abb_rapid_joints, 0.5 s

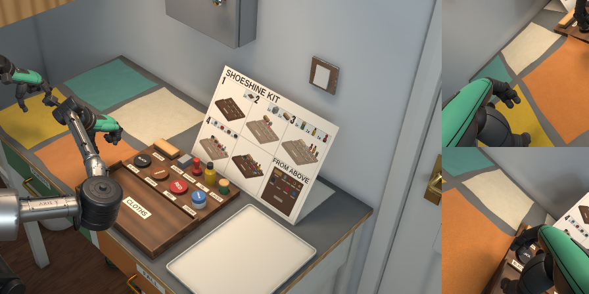R joints 78 22 -79 100 39 -82 68, 526 35 107, 1 0 -100, 99 15 1, 48, tips 15 16 124, 24 78 125, 6 79 125, -10 40 66, -22 39 59. L joints 16 46 5 130 45 -94 22, 450 288 155, -1 0 -100, -100 8 1, 50, tips 15 -13 124, 24 -78 125, 6 -78 125, -10 -40 66, -22 -39 60. Torso joints 241. Base. Camera -69 -1127 1172, 51 57 -65, 74 -67 1
T_ROB_R: MoveAbsJ [78.4,22.2,-79.0,100.4,39.1,-81.6,67.5], vmax, fine, tool0;
T_ROB_R: g_MoveTo 47.7;
T_ROB_R: Set_thumb [15.1,15.6,124.4];
T_ROB_R: Set_index [23.6,78.0,125.4];
T_ROB_R: Set_middle [6.0,78.5,125.1];
T_ROB_R: Set_ring [-9.9,40.3,66.3];
T_ROB_R: Set_little [-21.7,39.0,59.4];
T_ROB_L: MoveAbsJ [16.2,46.0,4.5,130.4,45.0,-94.0,21.8], vmax, fine, tool0;
T_ROB_L: g_MoveTo 49.9;
T_ROB_L: Set_thumb [15.1,-13.1,124.4];
T_ROB_L: Set_index [23.8,-77.9,125.3];
T_ROB_L: Set_middle [5.9,-78.0,125.2];
T_ROB_L: Set_ring [-10.2,-40.0,66.3];
T_ROB_L: Set_little [-21.6,-39.1,59.9];
Set_torso [241.0];
Set_base [0.0,0.0,0.0];

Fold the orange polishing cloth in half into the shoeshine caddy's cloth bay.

T_ROB_R: MoveAbsJ [76.2,19.4,-80.9,97.5,36.0,-79.6,68.7], vmax, fine, tool0;
T_ROB_R: g_MoveTo 47.8;
T_ROB_R: Set_thumb [15.3,15.4,124.4];
T_ROB_R: Set_index [23.6,78.1,125.4];
T_ROB_R: Set_middle [6.0,78.6,125.1];
T_ROB_R: Set_ring [-9.9,40.4,66.4];
T_ROB_R: Set_little [-21.5,39.1,59.3];
T_ROB_L: MoveAbsJ [21.9,42.8,-5.6,120.9,40.3,-86.8,18.6], vmax, fine, tool0;
T_ROB_L: g_MoveTo 48.1;
T_ROB_L: Set_thumb [15.2,-15.1,124.4];
T_ROB_L: Set_index [23.7,-78.4,125.4];
T_ROB_L: Set_middle [5.9,-78.4,124.8];
T_ROB_L: Set_ring [-10.2,-40.1,66.2];
T_ROB_L: Set_little [-20.7,-39.1,59.1];
Set_base [0.0,0.1,0.0];
